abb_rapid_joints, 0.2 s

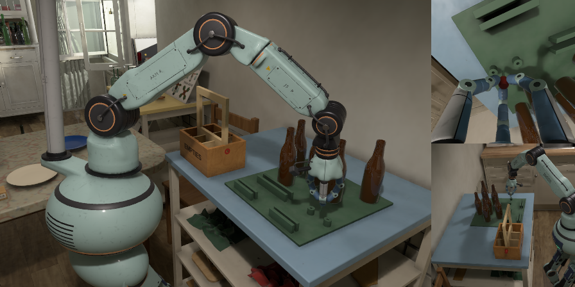R joints 72 45 82 20 48 -96, 210 -571 89, 16 -3 -99, 97 21 15, 14, tips 0 -14 146, 14 8 146, -13 7 146. Torso joints 292. Base. Camera -635 -735 596, 78 49 -39, 53 -85 1
MoveAbsJ [71.9,45.3,81.6,19.9,47.9,-96.4], vmax, fine, tool0;
g_MoveTo 14.1;
Set_thumb [0.0,-14.5,145.8];
Set_index [13.8,7.6,146.0];
Set_middle [-13.0,7.3,146.1];
Set_torso [292.4];
Set_base [0.0,0.0,0.0];

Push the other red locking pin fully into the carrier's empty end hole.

MoveAbsJ [72.8,45.0,83.1,27.5,57.2,-98.4], vmax, fine, tool0;
g_MoveTo 0.6;
Set_thumb [0.0,-6.9,142.3];
Set_index [3.5,2.3,140.5];
Set_middle [-3.1,2.0,140.8];
